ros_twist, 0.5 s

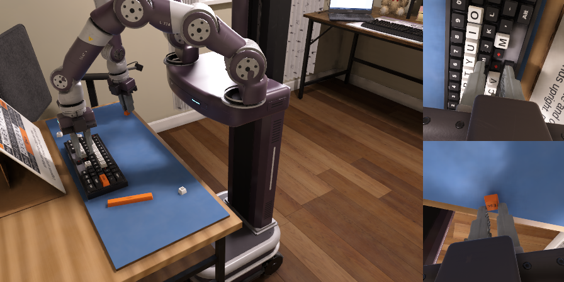R 265 -255 802, -11 -4 -99, 43 -90 -2, 14. L 489 -24 821, 1 10 -99, 100 -1 1, 25. Base. Camera 623 906 1399, -45 -71 -54, -84 54 -1

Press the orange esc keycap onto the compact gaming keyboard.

right_twist: {linear: {x: 0.100, y: 0.075, z: 0.069}, angular: {x: 0.00, y: -0.05, z: -0.31}}
right_gripper: {position: 0.012}
left_twist: {linear: {x: -0.131, y: 0.189, z: 0.009}, angular: {x: -0.19, y: -0.02, z: 0.09}}
left_gripper: {position: 0.025}
cmd_vel: {linear: {x: 0.000, y: 0.000}, angular: {z: 0.000}}
